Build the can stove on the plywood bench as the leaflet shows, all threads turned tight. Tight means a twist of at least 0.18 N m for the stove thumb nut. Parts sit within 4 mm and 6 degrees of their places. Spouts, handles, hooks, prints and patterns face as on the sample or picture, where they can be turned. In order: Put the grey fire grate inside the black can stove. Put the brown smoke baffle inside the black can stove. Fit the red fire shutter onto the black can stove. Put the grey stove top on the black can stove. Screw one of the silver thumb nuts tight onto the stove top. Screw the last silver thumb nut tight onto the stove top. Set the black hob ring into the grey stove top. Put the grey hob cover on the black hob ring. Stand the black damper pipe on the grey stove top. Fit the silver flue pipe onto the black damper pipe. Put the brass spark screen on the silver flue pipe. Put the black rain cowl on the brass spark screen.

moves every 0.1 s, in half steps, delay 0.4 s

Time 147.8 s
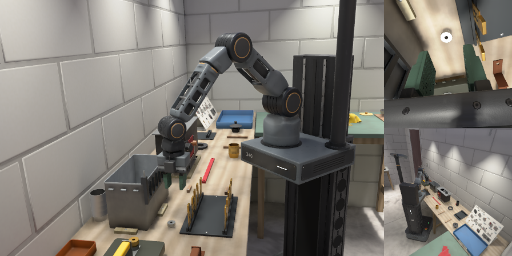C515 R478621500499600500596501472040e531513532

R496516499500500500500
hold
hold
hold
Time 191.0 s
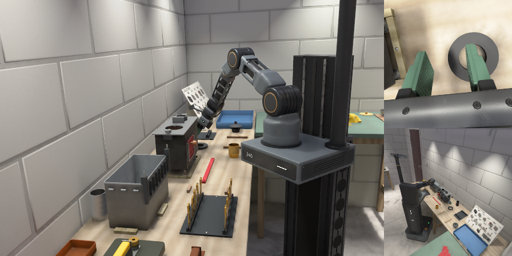C515 R498629688443581514523500597045e552526627

R501506498500502500500
hold
hold
R500506500
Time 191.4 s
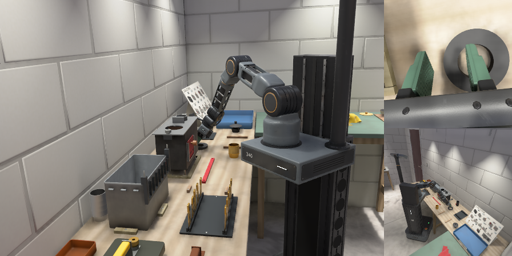C515 R498640688443581514523499597045e550535630

R500516500
R501526503
R501528503
R500524500
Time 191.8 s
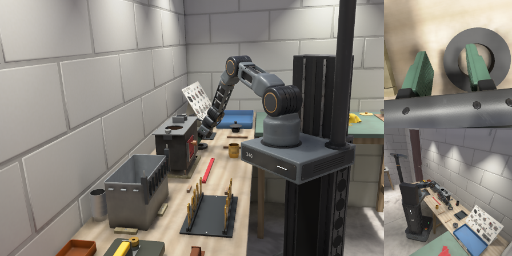C515 R498640688443581514524499597045e550535630

R500516500502500501500
R500508500
R500502500
hold
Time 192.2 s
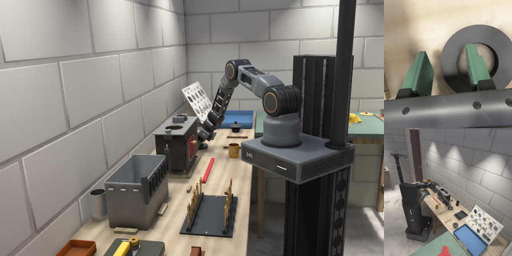C515 R498645688443581514524500597045e549539632

R500500500500500500468
hold
hold
hold
hold
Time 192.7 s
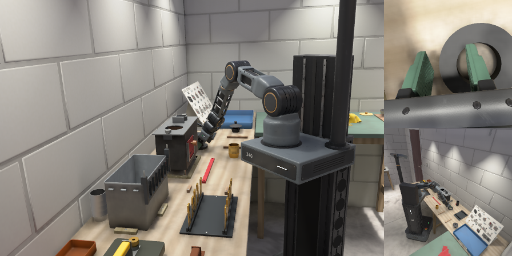C515 R498647688443581515524499597045e549541632

hold
hold
hold
hold
hold
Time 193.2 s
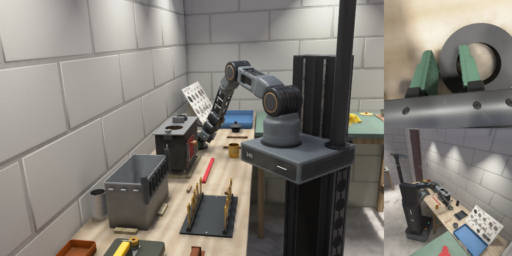C515 R498647688443581515524499597026e549541632

R500486500
R500468500
R500444500
R501426498
R499410497
R498402495500498500500
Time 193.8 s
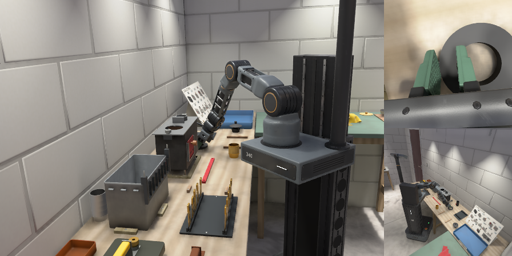C515 R498645689443581515524499597024e549540632

R498400493
R497400490500498500500
R496402486
R496402482500496500500
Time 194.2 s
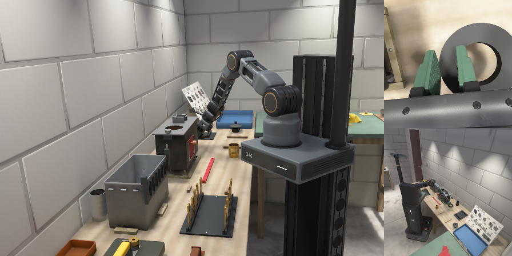C515 R498629688443581515524499597024e551529628

R493402476500494500500
R490404469500492500500
R486410455500492500500
R483420441502488501500
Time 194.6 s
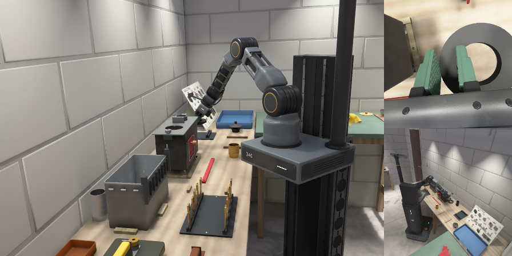C515 R498608686443581514523499597024e554516620

R479442422502484501500
R475464408500482500500
R471482401500482500500
R470490398500480500500
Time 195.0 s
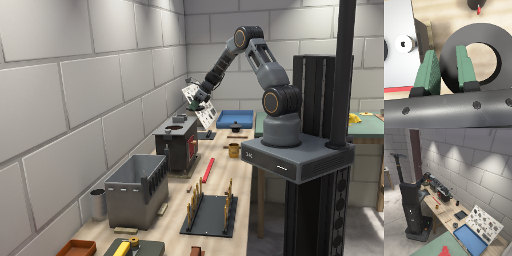C515 R495588678442581511517499599024e557504610

R471492396500480500500
R470492398500480500500
R472492399500480500500
R473492397500480500500
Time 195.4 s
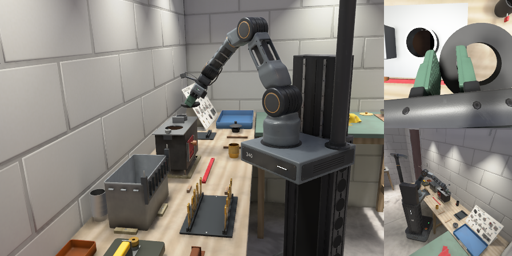C515 R489581658441581503504499600024e559496598

R472492394500480500500
R471496396500480500500
R473506401500480500500
R474520410499482502500
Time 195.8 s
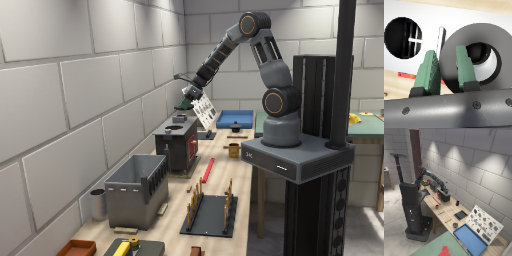C515 R483580636442581495490499599024e560492588

R480536429499486502500
R489546454500492500500
R495540479500496500500
R498528493
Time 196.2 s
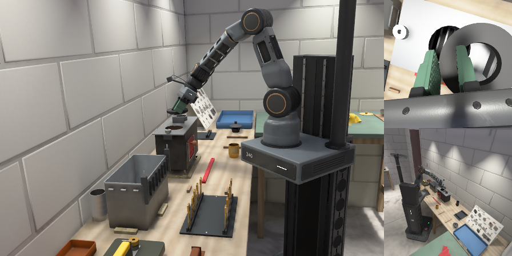C515 R477580614443581486475499597024e561490581

hold
R500504500
hold
hold
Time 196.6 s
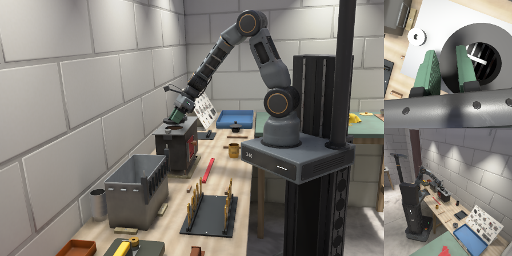C515 R474589605444581483470499595024e556491580

R502504501
R502512501
R500520500
R500520500
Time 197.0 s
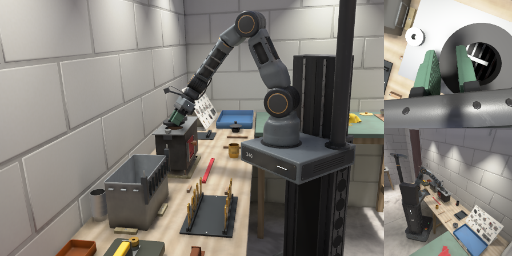C515 R474590605444581483470499595024e555492581

R500516500
R500512500
R500506500
hold
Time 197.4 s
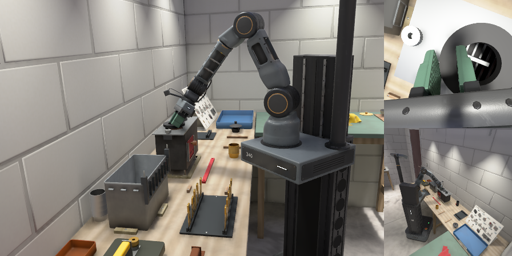C515 R474594605444581483470500595024e553493582

hold
R500498500
hold
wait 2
R500500500500500500513
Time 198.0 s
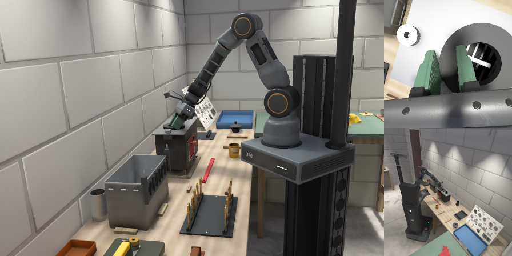C515 R474596605444581482470500595024e552493583

hold
hold
hold
hold
hold
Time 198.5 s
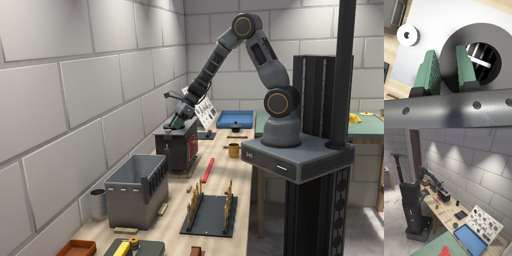C515 R474596605444581482470500595024e552493583

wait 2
R500490500
R501478498
R494464494503494499500
R483454488506488496508
R469458479509482493500
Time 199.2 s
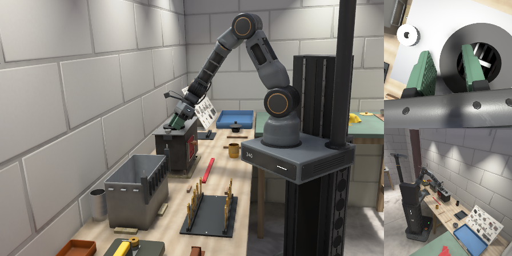C515 R474596605444581483470499595037e552493583

R461468473510476489500
R456480469514470486500
R454490469515470486500
R454498469515470486500
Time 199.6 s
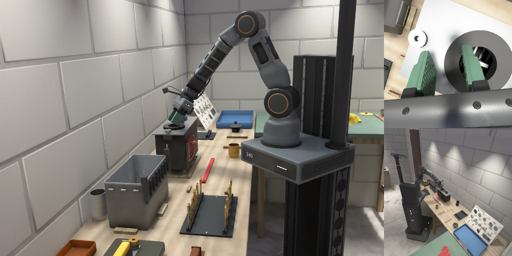C515 R473589604445582482466498594037e555492580

R454502469515470486500
R451504470515470486500
R452506468515470486500
R454510469515470486500
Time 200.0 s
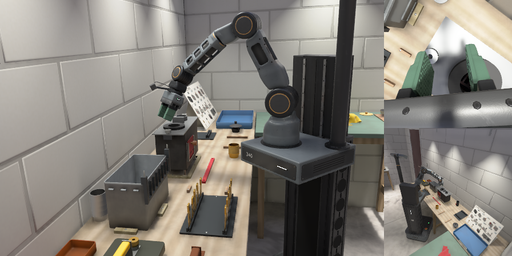C515 R463584598457588480447493585045e550493578

R454516469515470488500
R454522469513470488500
R454530469514470486500
R454544469515470486500
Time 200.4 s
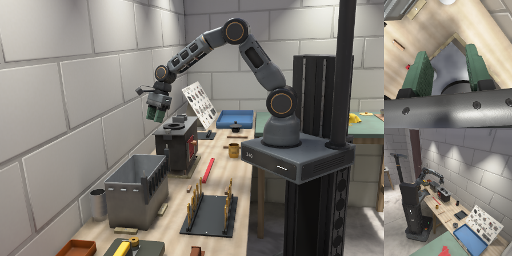C515 R453584591471594483429491570045e540499577

R453558471515470486500
R458570475513474488500
R464580477512478491500
R471586481508482494500
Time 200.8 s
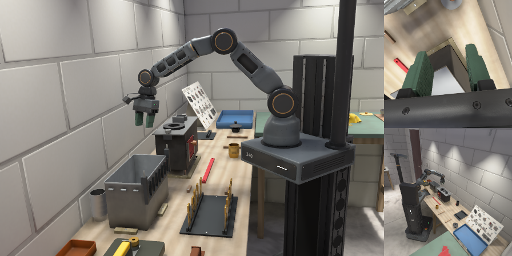C515 R443589584485598488414493551045e528508574

R477588486506486496500
R484590490503490497500
R489586494503494499500
R493576495503496499500
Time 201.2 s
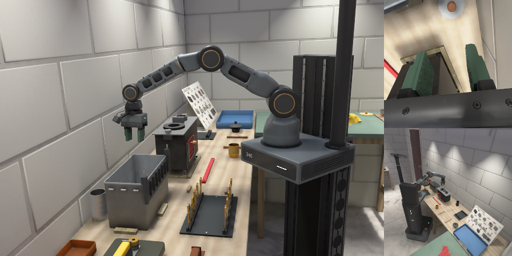C515 R434604579496600497406497533045e515523571

R496564499
R498546499
R500532500
R500516500
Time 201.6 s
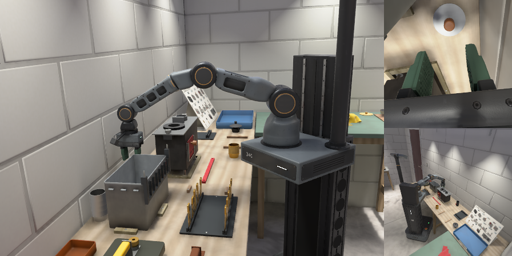C515 R430623576499600500403499525045e508538569

hold
hold
hold
R500508500
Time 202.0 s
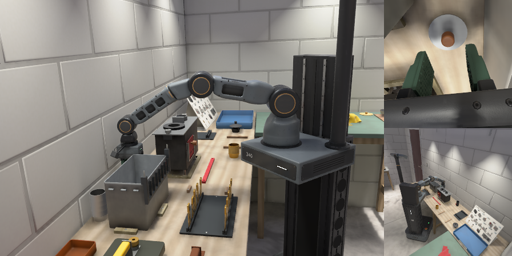C515 R430633576499600500403499524045e506546569

R500520500
R500536500
R500546500
R500544500
R500536500
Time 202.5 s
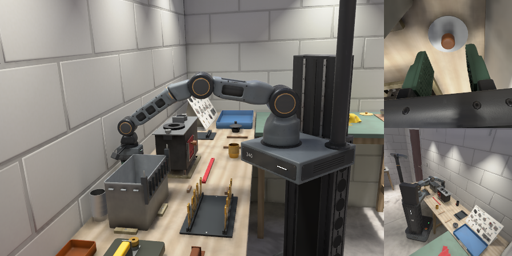C515 R430635576499600500403499524045e505546569

R500526500
R500520500
R500510500
R500504500
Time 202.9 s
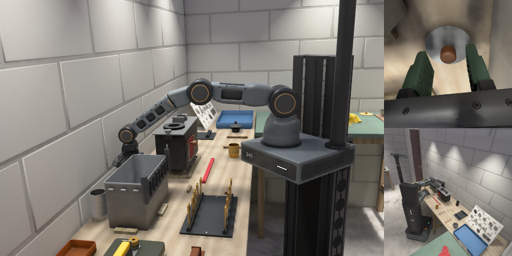C515 R430643576499600500403499524045e504553569

hold
R500500500500498500465
hold
R500500500500500500500
